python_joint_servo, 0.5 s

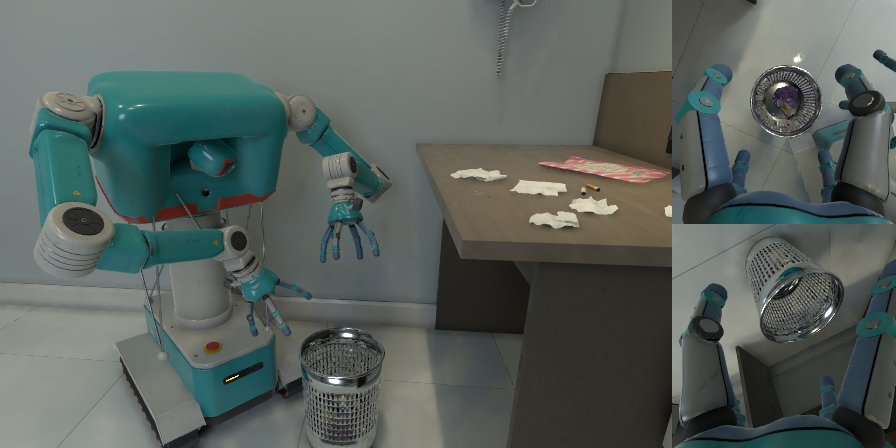R joints 76 27 -92 108 33 -53 44, 368 46 392, 17 46 -87, 31 81 49, 126, tips 0 -73 123, 96 0 109, 0 73 123, -94 0 111. L joints 30 48 -27 141 -144 93 -1, 410 213 507, 39 -19 -90, 38 -86 35, 122, tips 0 68 123, 68 0 123, 0 -68 123, -68 0 123. Torso joints 103. Camera 1132 -401 898, -74 59 -31, 62 78 0
right.servo_j([1.321, 0.474, -1.612, 1.888, 0.578, -0.933, 0.764])
right.gripper.move(0.126)
right.move_thumb(0.000, -0.073, 0.123)
right.move_index(0.096, 0.000, 0.109)
right.move_middle(0.000, 0.073, 0.123)
right.move_ring(-0.094, 0.000, 0.111)
left.servo_j([0.518, 0.844, -0.479, 2.456, -2.513, 1.617, -0.024])
left.gripper.move(0.122)
left.move_thumb(0.000, 0.068, 0.123)
left.move_index(0.068, 0.000, 0.123)
left.move_middle(0.000, -0.068, 0.123)
left.move_ring(-0.068, 0.000, 0.123)
torso.move(0.103)

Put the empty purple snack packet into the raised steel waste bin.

finish()
